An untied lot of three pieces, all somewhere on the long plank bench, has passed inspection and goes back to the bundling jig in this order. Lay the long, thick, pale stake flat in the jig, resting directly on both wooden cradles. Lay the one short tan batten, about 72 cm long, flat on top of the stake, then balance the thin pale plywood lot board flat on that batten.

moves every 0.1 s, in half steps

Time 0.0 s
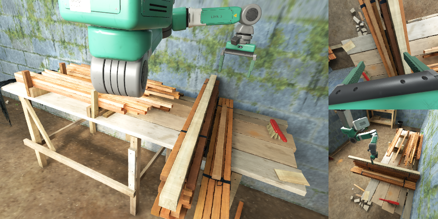C527 R583556451500600500409500542110e497511449

R500500500500500500474
R496506502
R492514506
R482532515500498500500
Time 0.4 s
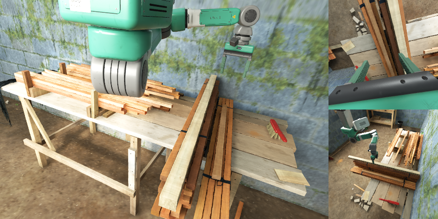C527 R582558452500600500409500542084e496512449

R471552523500496500500
R457574531500494500500
R449588536500492500500e445540518
R445594540500492500500e444542516
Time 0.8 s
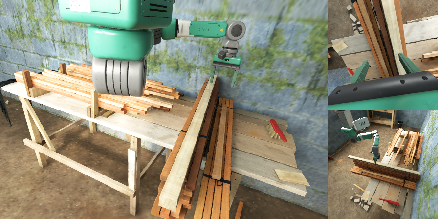C527 R573574458500600500408500538084e488519452

R443596542500492500500e442542512
R447590538500492500500
R453580533500494500500
R467560525500496500500
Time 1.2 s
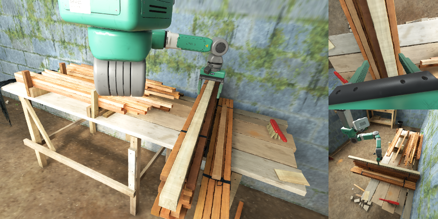C527 R563591466500600500406500534084e478528454

R476540517
R488522508500498500500
hold
hold
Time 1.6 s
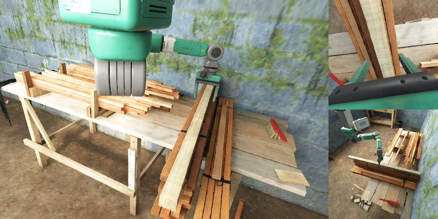C527 R561595467500600500405500533084e475531454

R500498500
hold
R500500500
R500508500
R500518500
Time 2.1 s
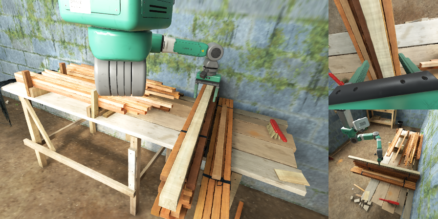C527 R561596467500600500405500533084e475531454

R500534500e504514502
R500546502e502516500
R500554502
R500552500
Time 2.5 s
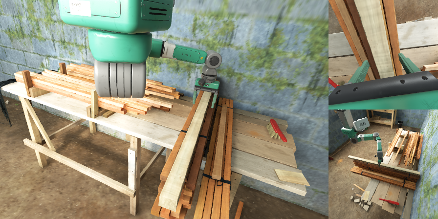C527 R560605467500600500406500533084e476535455

R500538500
R500524502
R500512502
hold
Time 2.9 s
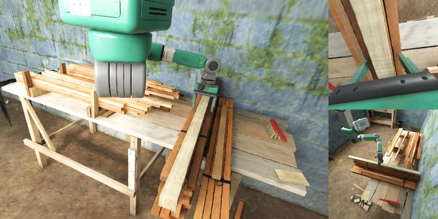C527 R561609468500600500406500533084e476539455

R500500500
R498500500500500500460
R500500500500500500460
R500500500500500500460
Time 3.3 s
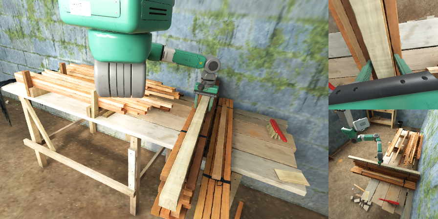C527 R561610468500600500406500533050e476539455

R500500500500500500460
R500500500500500500460
R500500500500500500490
R500500500500500500490
R500500500500500500490
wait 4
R500492500
R498482500
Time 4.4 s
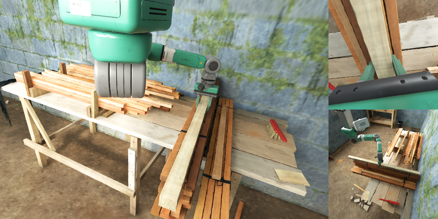C527 R561610467500600500406500533045e476539455

R498460502502498500500
R496442508502496500500
R490432514502490498500
R479440521502486498500e476466497
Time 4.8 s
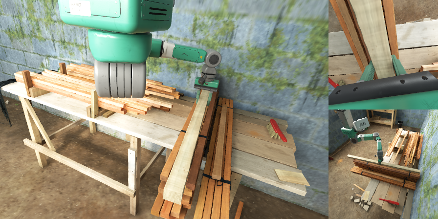C527 R559601468500600500404500530045e474535455

R469460529502480500500e472476497
R459478539502474500500e468488497
R449488546502468500500e458492495
R441494550500466500500e460494495
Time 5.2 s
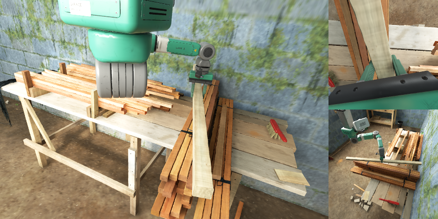C527 R551596475500600501401500511045e467532454

R438494554498466500500e456496493
R438494558500466500500e460498493
R438494558502466500500e458498491
R438494558504464500500e462494491
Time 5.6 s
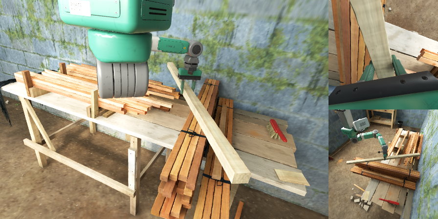C527 R539596486500600500401500485045e459532452

R436494556502462500500e464496491
R436492556500462500500e468496491
R438492556500464500500e474498493
R438492558502464502500e478494493
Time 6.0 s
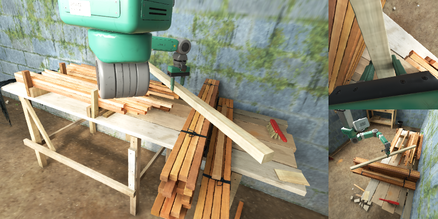C527 R526596497500600500410500457045e453532451

R438494556502464500500e480498495
R438492556502464500500e482498495
R438494556502464500500e484500494
R438494556502464500500e488500496
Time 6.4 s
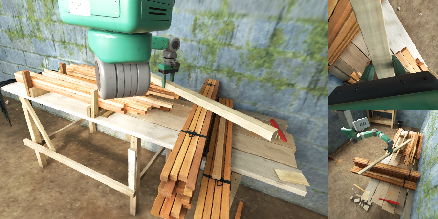C527 R513596508501600500425500434045e449532450

R438492554502464502500e494496498
R440492552502466502500e498498500
R447492548502470502500e502502502
R453492543502474500500e504502504
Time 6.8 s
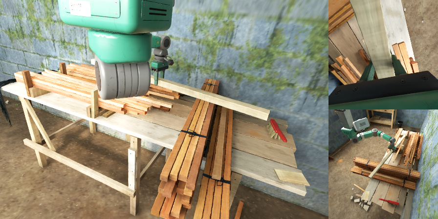C527 R501596518500600500445500417045e448533449

R463492533500480500500e506500504
R473492527502484500500e504494502
R483492519502490502500e506492502
R488492512502496502500e504494502
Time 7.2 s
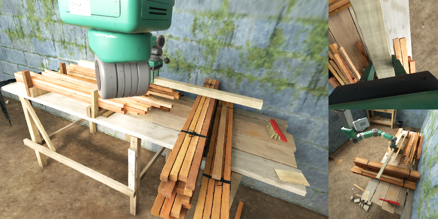C527 R495596523501600500457501410045e449533450

R494492506e502498502
R498494504500500500500e502500502
Re502502502
hold
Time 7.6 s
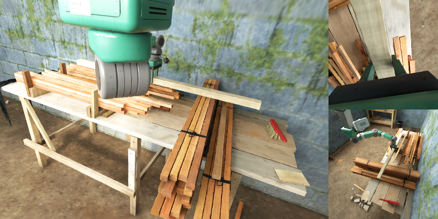C527 R494596524500600500457500410045e449534450

R500492502
B500502500
B500506500
R500492502500498500500 B500513500
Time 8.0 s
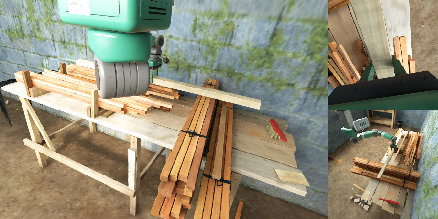C527 R493596524500600500457500410045e448534450

B500521500
B500529500
B500535500
B500541500
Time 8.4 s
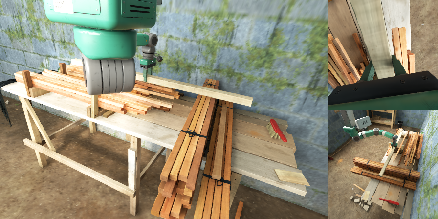C527 R483596529500600500458500409045e438534455

B500546500
B500552500
B500557500
B500561500
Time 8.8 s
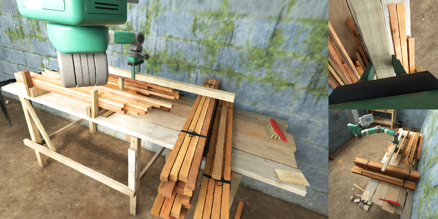C527 R462596539500600500458500409045e417534465

B500564500
B500567500
B500569500
B500571500
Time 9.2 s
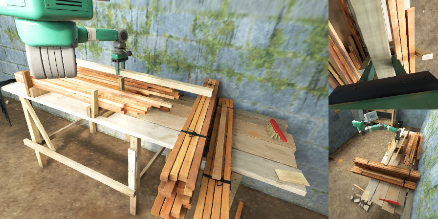C527 R436596551500600500458500409045e391534477

B500571500
B500571500
B500570501
B500569501
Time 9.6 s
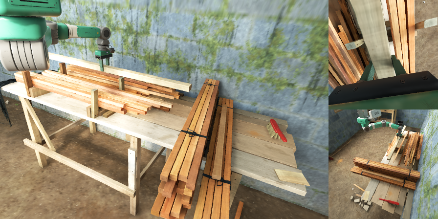C527 R407596564500600500458500409045e362534490

B500567500
B500565500
B500561500
B500556500
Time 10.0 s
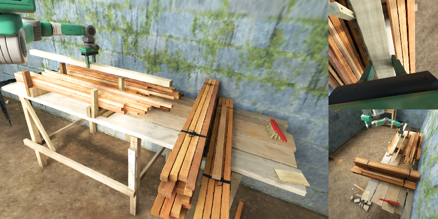C527 R381596576500600500458500409045e336534502

B500551500
B500546500
B500540500
B500534500
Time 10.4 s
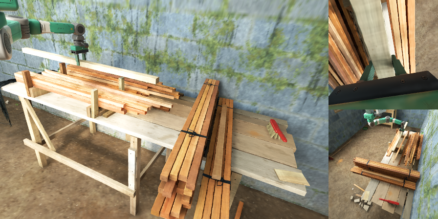C527 R362596585500600500458500409045e318534511

B500528500
B500520500
B500513500
B500506500
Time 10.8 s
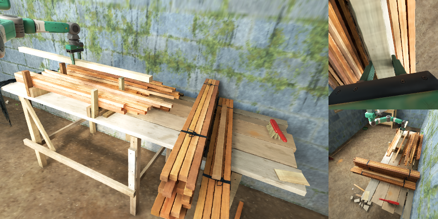C527 R354596589500600500458500409045e309534515

hold
hold
hold
hold
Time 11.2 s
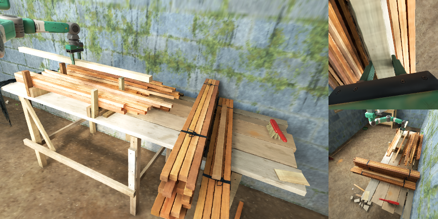C527 R354596589500600500458500409045e309534515

hold
hold
R500502502
R500512502
R500530502
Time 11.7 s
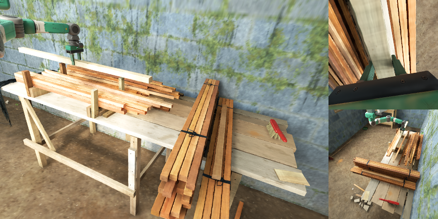C527 R354598589500600500458500409045e309535515

R502548504
R502570504
R502586504
R502594502e514550504
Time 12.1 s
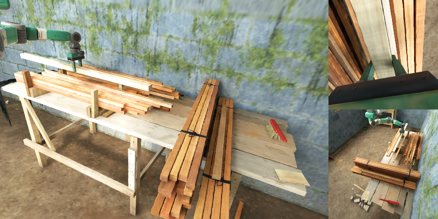C527 R354612590500600500458500409045e310543516

R502596502e516548502
R500594504e520548501
R500588502500500500500e522548501
R500572502e520542499
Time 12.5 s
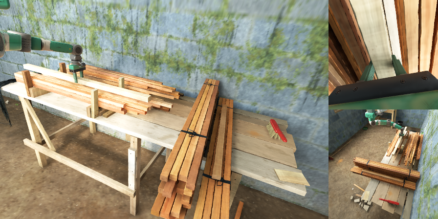C527 R354633590500600500458500409045e314553516

R500554502e516530500
R500534502e512518502
R500520502e508512502
R500512504e508508502
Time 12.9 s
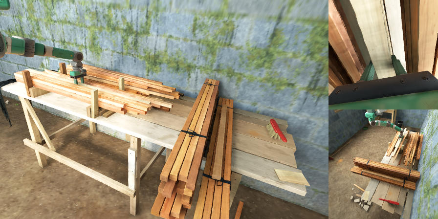C527 R354642590500600500458500409045e317559515

R500508504e506508500
Re502504500
R500500502
hold
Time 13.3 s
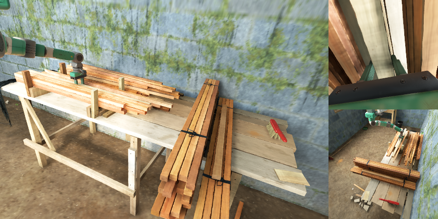C527 R354643590500600500457500409045e318560515

hold
R500494502
hold
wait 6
R500500502500500500514
